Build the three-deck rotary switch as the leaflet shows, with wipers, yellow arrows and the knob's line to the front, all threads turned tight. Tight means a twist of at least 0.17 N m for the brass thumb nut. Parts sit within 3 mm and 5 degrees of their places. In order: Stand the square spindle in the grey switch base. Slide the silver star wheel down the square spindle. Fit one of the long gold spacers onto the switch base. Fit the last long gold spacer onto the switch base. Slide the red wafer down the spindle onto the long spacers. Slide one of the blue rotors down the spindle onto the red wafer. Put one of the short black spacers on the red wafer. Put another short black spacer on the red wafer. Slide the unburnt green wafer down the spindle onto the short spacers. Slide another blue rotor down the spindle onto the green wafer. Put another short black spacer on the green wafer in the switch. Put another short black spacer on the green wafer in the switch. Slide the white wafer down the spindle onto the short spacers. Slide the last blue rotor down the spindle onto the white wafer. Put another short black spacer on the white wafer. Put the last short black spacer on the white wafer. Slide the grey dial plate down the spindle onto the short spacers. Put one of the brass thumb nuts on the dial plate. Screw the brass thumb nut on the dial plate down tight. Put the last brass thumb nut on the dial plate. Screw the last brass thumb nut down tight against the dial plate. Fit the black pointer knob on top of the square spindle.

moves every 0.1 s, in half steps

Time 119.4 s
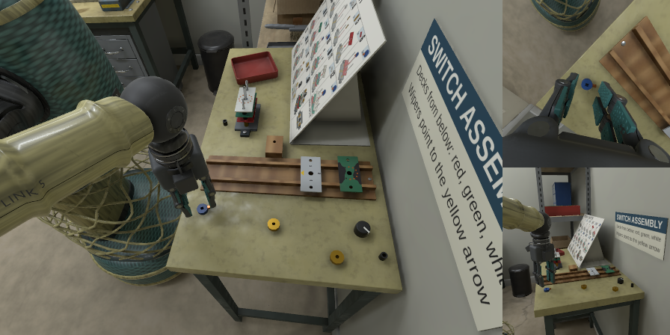C553 R464619319500600499592500539038e396532225

R502536502
R502540502e518512500
R500534502e514514498
R500520500
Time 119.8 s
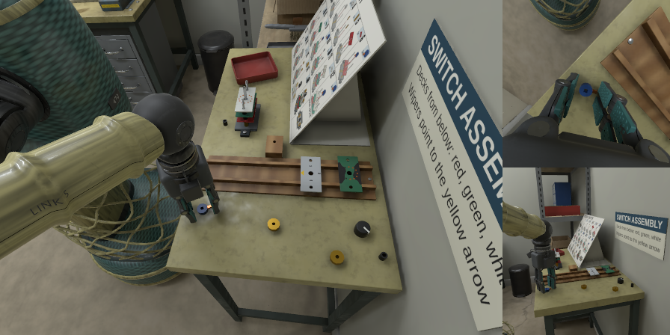C553 R464627320500600499592501539038e400534226

hold
hold
R500498502500500500478
hold
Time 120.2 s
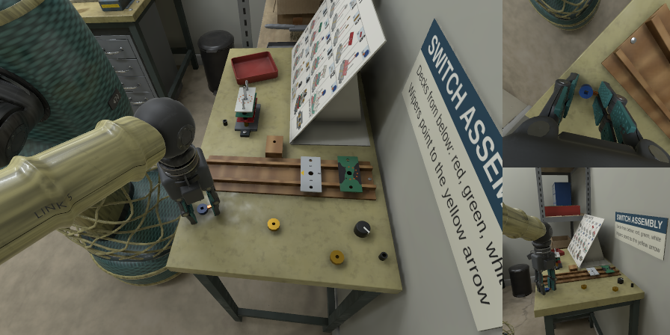C553 R464627320500600499592501539036e400534226

hold
hold
hold
hold
R498478500
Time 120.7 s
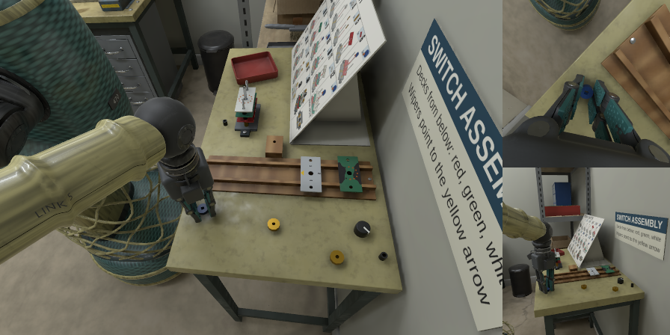C553 R464627320500600499592501539020e400534226

R500454504500494500500
R506434521500472500500
R513428543498450500500e523458528
R521440562500434502500e547454539
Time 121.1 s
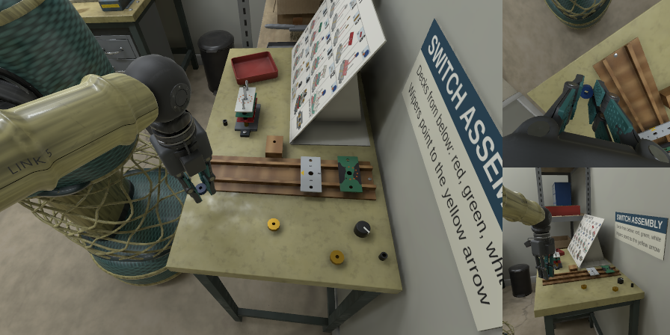C553 R466613326500600498579501562020e400527229

R524458572500426502500e564454547
R524470574500424502500e568460549
R522478574502422502500e566470547
R524482570502422500500e561480544
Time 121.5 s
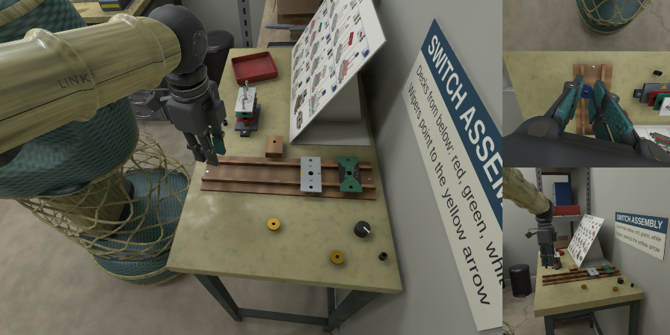C553 R472606341499600498531502595020e414518240

R523482566502424500500e561488542
R521482566502424500500e559492540
R521482566502424500500e557492540
R521482564502424500500e555496542
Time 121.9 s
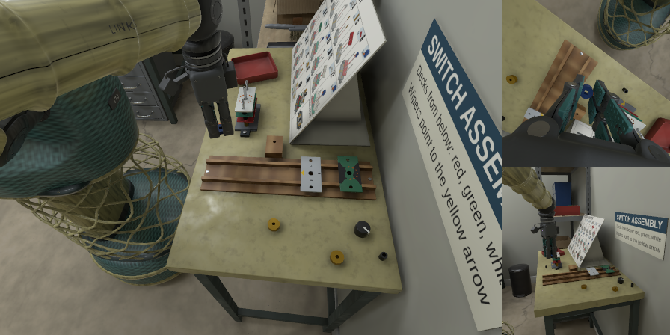C553 R477602356500600498474502596020e427515249

R521482564500422502500e557500542
R521482566500422500500e557502546
R524480568502424500500e555502546
R524478572502424500500e558504550
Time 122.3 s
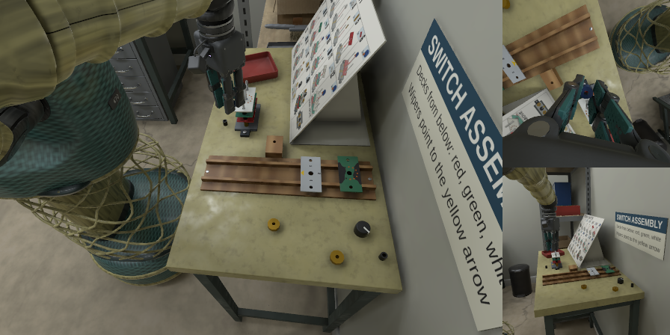C553 R482598370500600498424501565020e440515260

R524482576502424500500e560508556
R527488582500426500500e563508563
R527496582500432500500e564512565
R518514556502452500500
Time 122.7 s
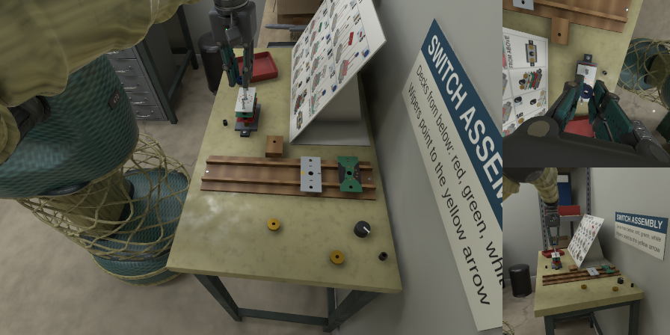C553 R487596388500600498402500518020e454517274

R509526525502474500500
R501520506502490500500
R500510502
hold
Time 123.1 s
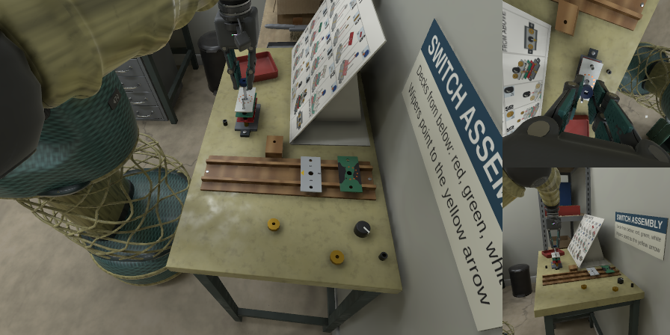C553 R488600389500600499401500510020e458519276

hold
hold
R498500498500506500500
R500502498500510500500
R500504500500508500500
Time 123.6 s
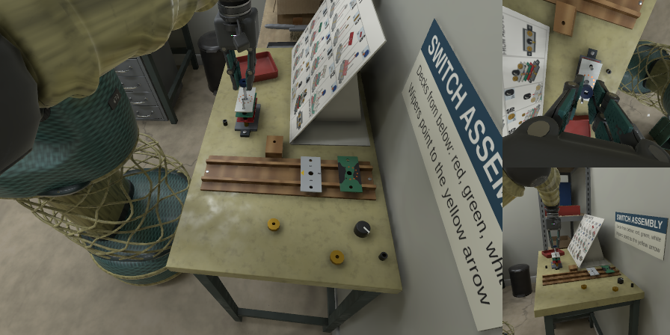C553 R488600389500600499401500514020e457519276

R500506500
R500508500
R500508500
R500510500
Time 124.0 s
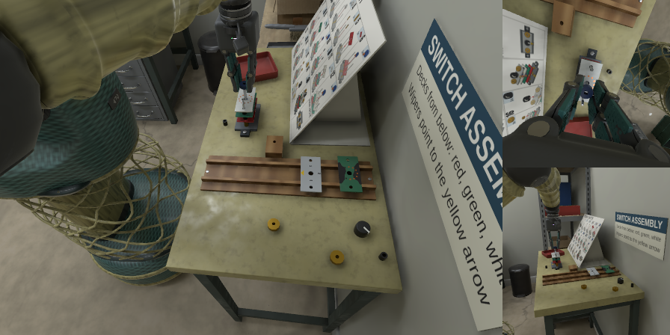C553 R488602389500600499401500516020e458519276

R498510500
R500508500
hold
hold
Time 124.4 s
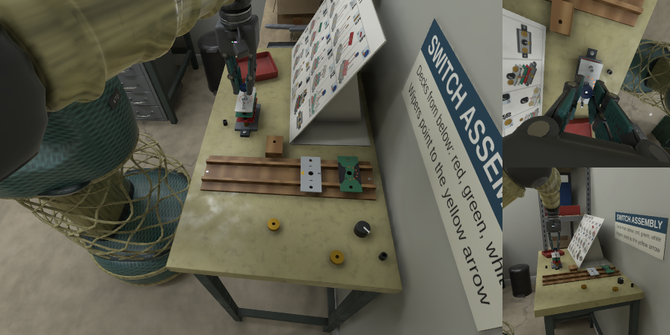C553 R488603389500600499401500515020e458519276

hold
R500516500e508512503
R500532500e512516503
R502536500e510514503
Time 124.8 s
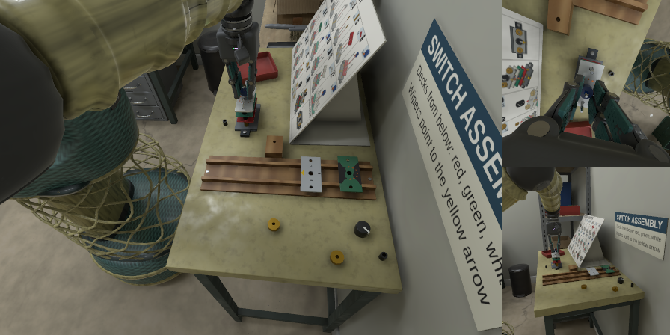C553 R488607389500600499401500515020e459521276

R500530500500500500510e508512503
R500518500500500500507e506508501
Re502502502
hold
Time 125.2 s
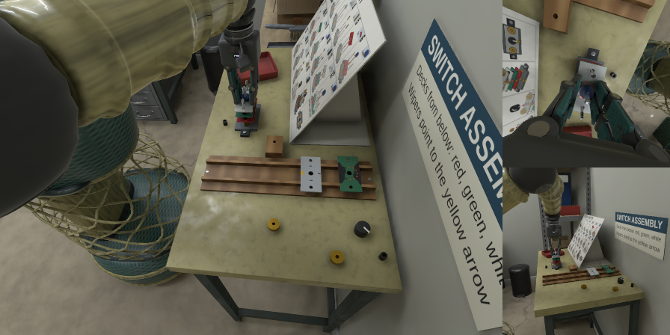C553 R488611389499600499401500515027e461523277

hold
hold
R500476500
R498450500e486480498
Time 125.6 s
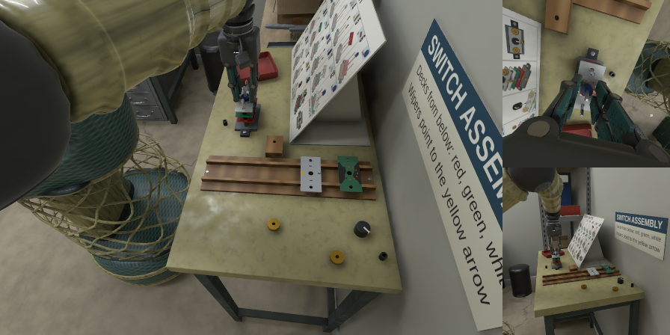C553 R488607389499600499401500516027e460522277

R486426502e477472494
R468422504e471466493
R436458505500498500500e473472495
R412504506500496500500e483484496
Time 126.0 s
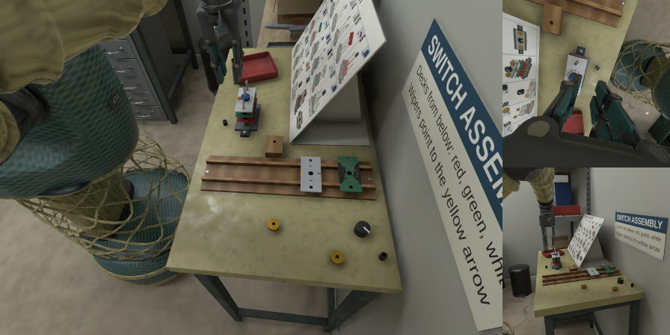C553 R478596390500600499401500515027e454515275

R410540504498496500500e498498500
R428562502498496500500
R481578496500496502500
R531580491e530544497
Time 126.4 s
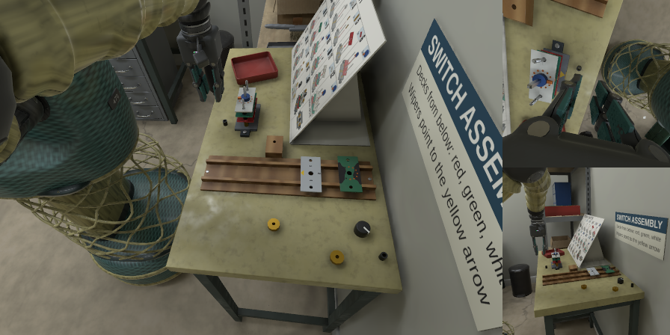C553 R468610389500600498401500511027e456517276

R537568490500498502500e530544497
R522552496500498500500
R508526501
hold
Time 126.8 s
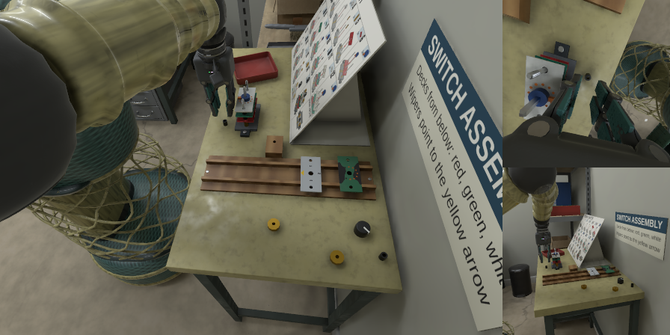C553 R473619388500600498401500511027e460523276

hold
hold
R500516502500500500492
R502534502
R502540502e517522506
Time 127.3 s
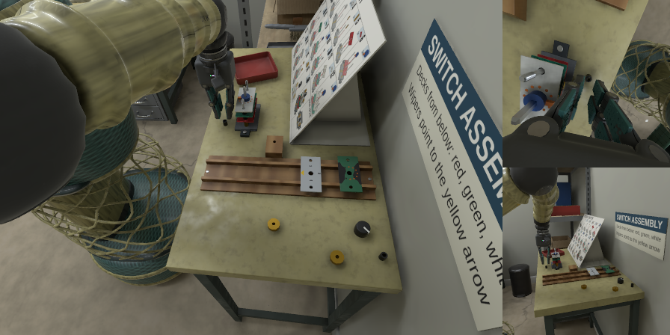C553 R473621389500600499401500511018e462524277

R500534502
R500518500
hold
hold
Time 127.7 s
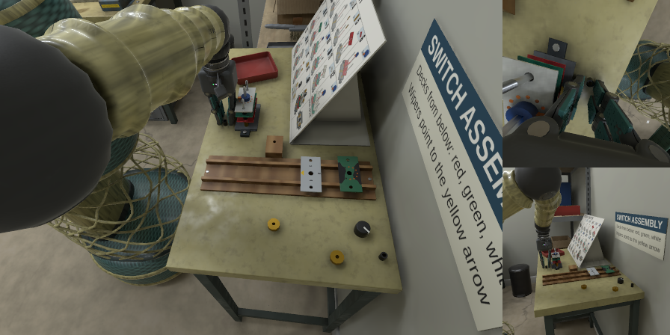C553 R473627389500600498401500511019e464527278

R498500500500500500489
hold
hold
hold
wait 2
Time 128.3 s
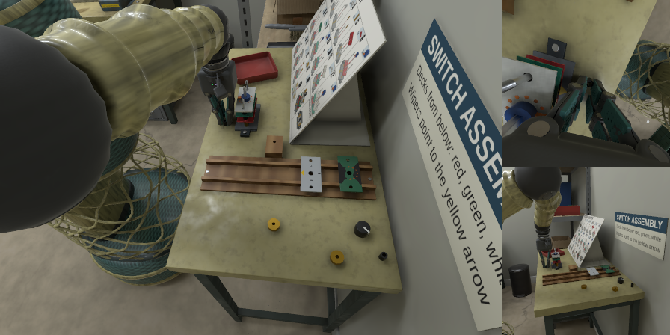C553 R473627389500600498401500511011e464527278

R500476502
R500448502e481478490
R500418500e472470485
R504402502500504500500e466460488
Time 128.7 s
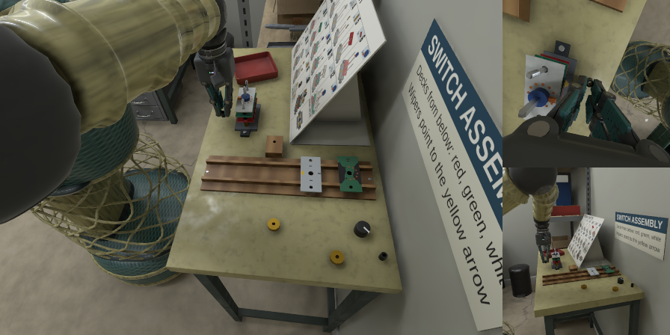C553 R473617389500600499401500511011e460523276

R515402510500524500500e468452502
R526412519500548500500e474448517
R543440525498566500500e486450536
R556468532498578500500e500456550
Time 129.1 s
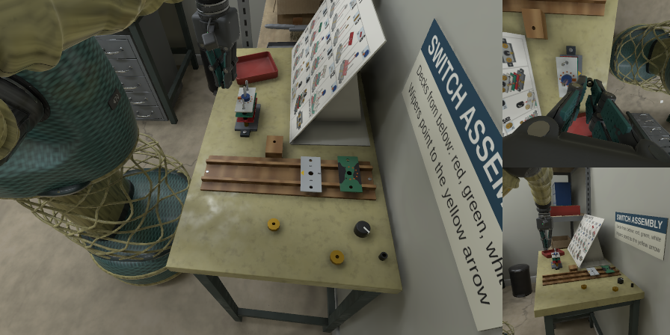C553 R477599391500600499406500535011e454512279

R563490539500582500500e508464557
R563504539500578498500e513470559
R545518529500556498500
R528528517500532498500
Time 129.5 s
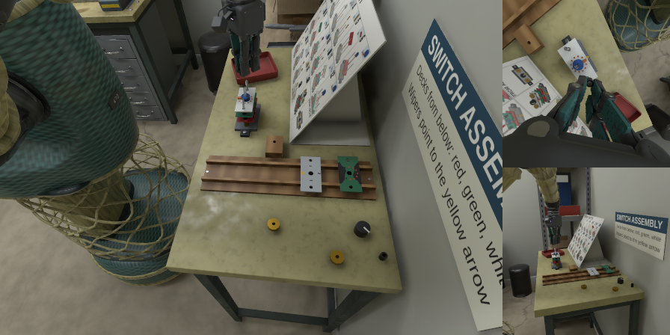C553 R491598400499600498444501583011e457506291

R513524505500514498500
R502510502
R498502500
hold
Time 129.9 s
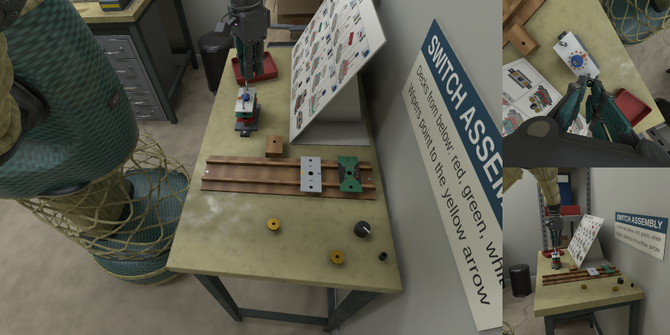C553 R493602400500600498450501586011e458506293

hold
R500504500
R500506500
R500508500
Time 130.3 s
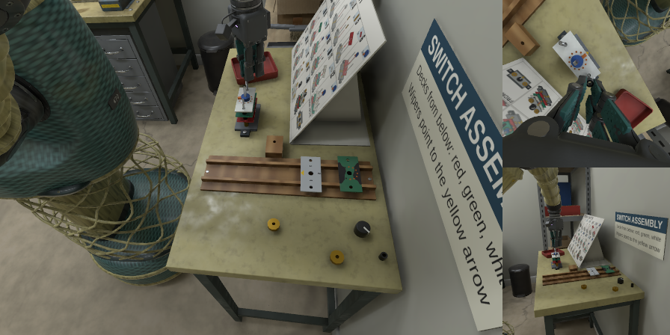C553 R493603400500600498450501586011e458506293

R500510500
R500510500
R500510500
hold
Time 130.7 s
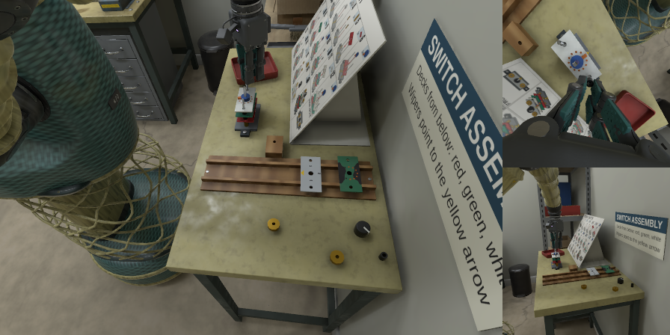C553 R493605400500600498450501586011e459506294

R498502502
hold
R500500500
R500502500
R500512500e506510497
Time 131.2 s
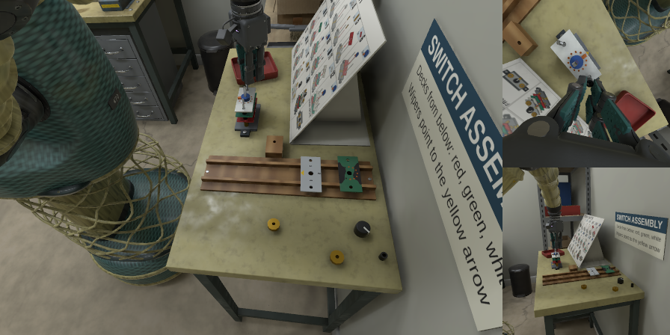C553 R493605400500600498450501586011e459506294

R500522500e510514499
R500526500
R498522500500502500510
R498512502500502500507
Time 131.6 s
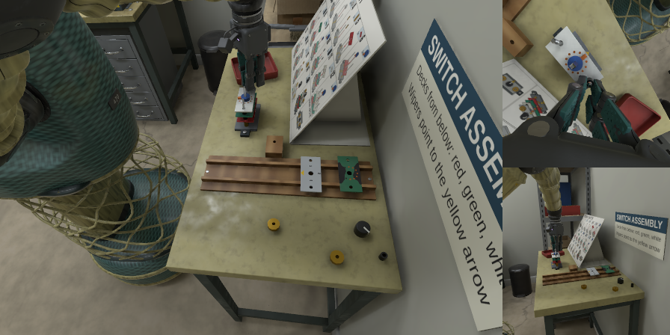C553 R493610400500600498450501587013e460509294

hold
hold
hold
hold
R500476500
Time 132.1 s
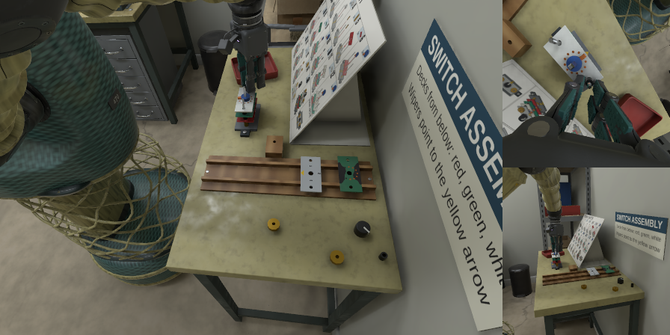C553 R493611400500600498450501587018e461509295

R502450496500500500507e482486486
R504430483e473484471
R512428462502504498500e463484458
R521454433502508498500e459496438
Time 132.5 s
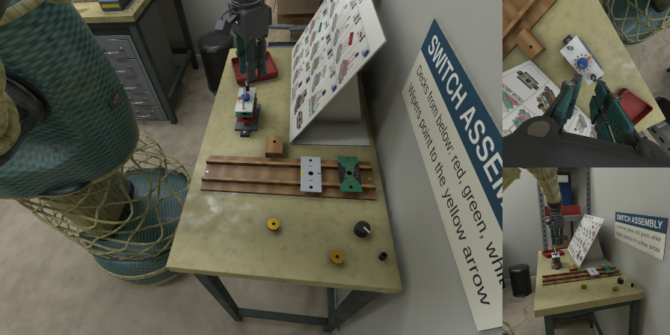C553 R494597396501600499452501587025e455505289

R526486411502508498500e464514426
R533508400500508498500e465524421
R533516400500510496500e466526425
R533518402502512496500e464528430
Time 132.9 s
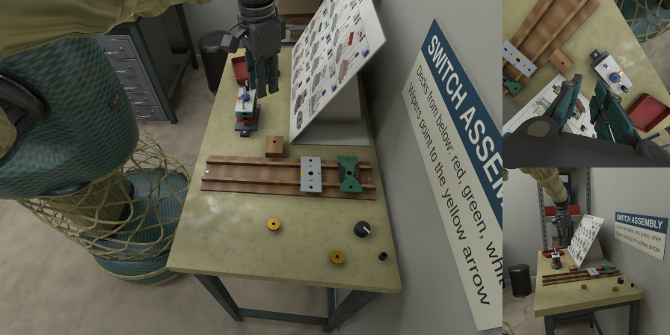C553 R500596378502600500457501590025e447510272

R534518404502512496500e464528433
R537520401500512496500e465530437
R540520403500512496500e468530443
R542516407500512496500e468530447
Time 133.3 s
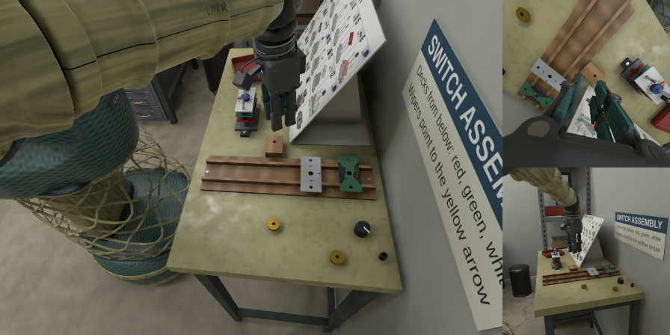C553 R508601356505600501465501594025e439517257

R544516407499514494500e471530453
R546518406499514494500e471530457
R548516408499512494500e476528462
R552516410500512496500e480528468
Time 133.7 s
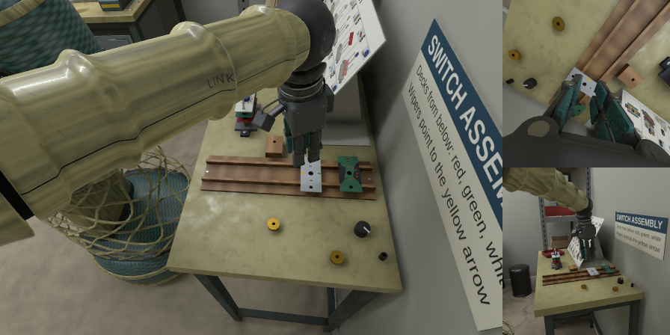C553 R519605333509600501475501597025e433524247

R554516409500512496500e483526472
R555516411499512494500e487526477
R557514413499512494500e492524481
R557514415500510496500e496522484
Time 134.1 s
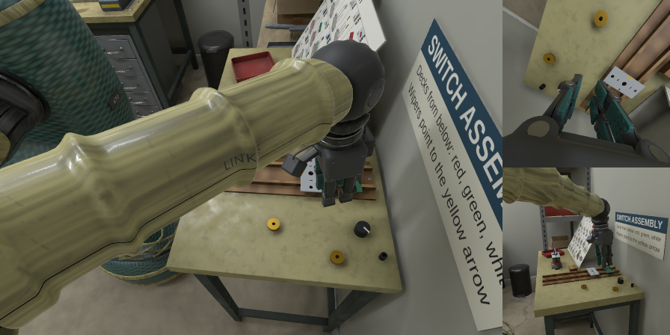C553 R531608313512599501484501599025e430530242

R557518415500510496500e499522488
R555526417499510494500e503524490
R550534424500508496500e507526491
R535538450498506496500e510522495
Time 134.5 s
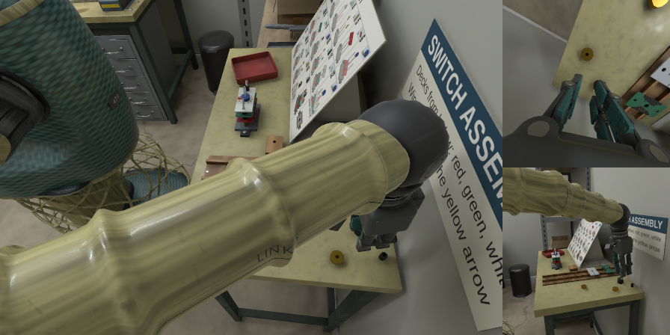C553 R543614295514599501491500600025e430535239

R518540478498504496500
R506524495
hold
R500498502500500500500
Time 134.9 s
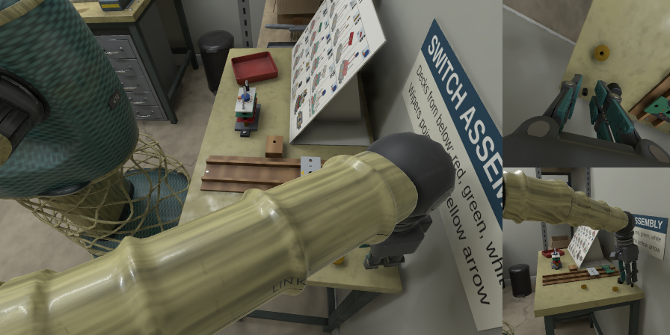C553 R545620291516599500493501600025e431537239

hold
R500502502
R498514504
R500526504
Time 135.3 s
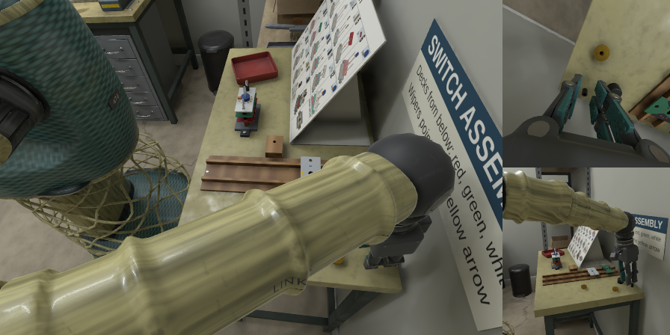C553 R545621292515599500493501600025e432538239

R500530502
R500526502
R500514502
hold
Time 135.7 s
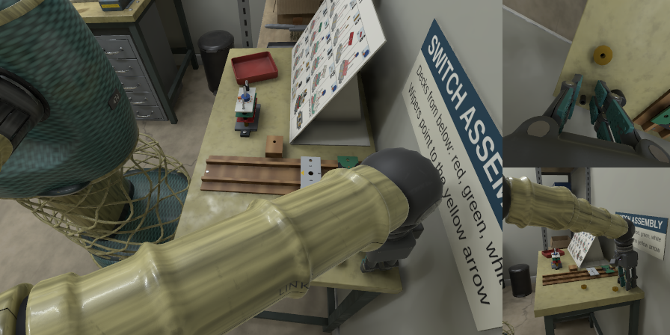C553 R545627292515599500493501600025e433539239

hold
R498498500500500500483
hold
hold
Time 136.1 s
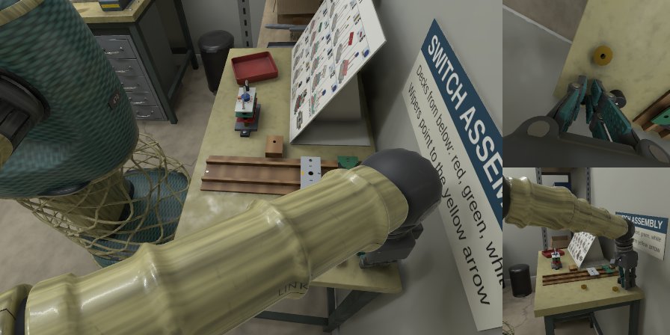C553 R545627292515599500493501600011e433539239

hold
hold
R500500502500500500497
R500500502500500500497
R500500502500500500504
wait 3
R490478503
R479458506e479490490
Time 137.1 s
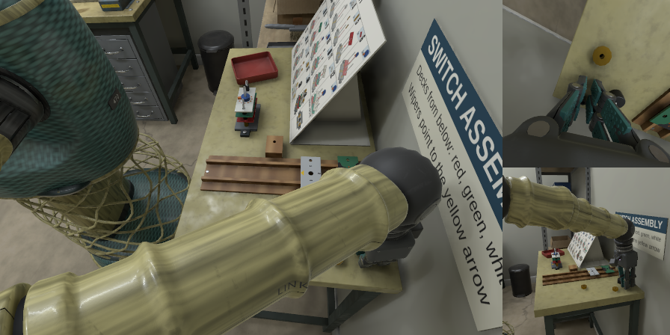C553 R545626292515599500493501600011e432538239

R453446515e464490482
R432446524
R421444529
R421444533
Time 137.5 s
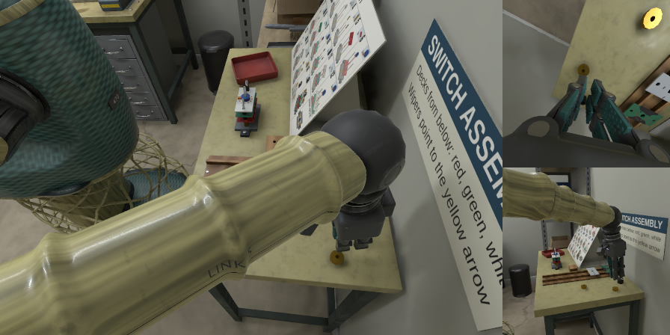C553 R531613296516599500493501600011e422535234

R432440536e458484486
R444442538e471484493
R465492532e492496499
R483552524e510512499
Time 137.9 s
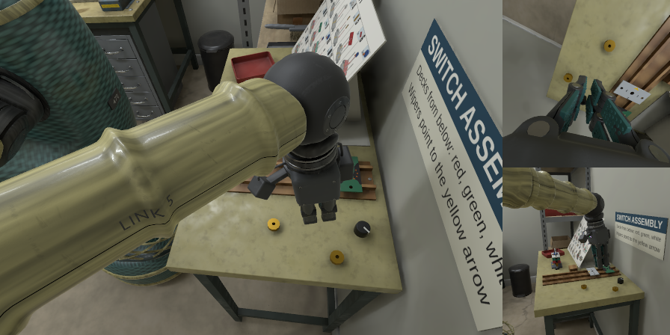C553 R520603303516599500493501600011e415532232

R495590513e520524498
R498592502e518526498
R498572502e514524496
R498548502
